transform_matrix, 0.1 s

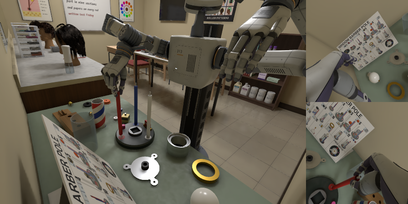R 593 -16 232, 0 2 -100, 98 17 0, 2, tips 16 35 124, 16 59 125, 7 45 62, -11 43 56, -22 42 51. L 519 360 384, 0 0 -100, -98 20 0, 96, tips 15 12 123, 21 -106 124, 4 -106 125, -13 -107 122, -28 -104 102. Base. Camera 932 446 470, -69 -58 -44, -66 75 5
right matrix: -0.173 0.985 -0.001 0.593 0.985 0.173 0.025 -0.016 0.025 0.003 -1.000 0.232; gripper: 0.002; thumb: 0.016 0.035 0.124; index: 0.016 0.059 0.125; middle: 0.007 0.045 0.062; ring: -0.011 0.043 0.056; little: -0.022 0.042 0.051
left matrix: -0.201 -0.980 0.004 0.519 -0.980 0.201 -0.001 0.360 0.000 -0.004 -1.000 0.384; gripper: 0.096; thumb: 0.015 0.012 0.123; index: 0.021 -0.106 0.124; middle: 0.004 -0.106 0.125; ring: -0.013 -0.107 0.122; little: -0.028 -0.104 0.102
base: 0.000 0.000 0.000

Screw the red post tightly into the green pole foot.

right matrix: -0.172 0.985 -0.009 0.593 0.985 0.172 0.022 -0.017 0.023 -0.005 -1.000 0.225; gripper: 0.000; thumb: 0.019 0.060 0.114; index: 0.021 0.034 0.113
left matrix: -0.201 -0.980 0.002 0.520 -0.980 0.201 0.000 0.360 0.000 -0.002 -1.000 0.383
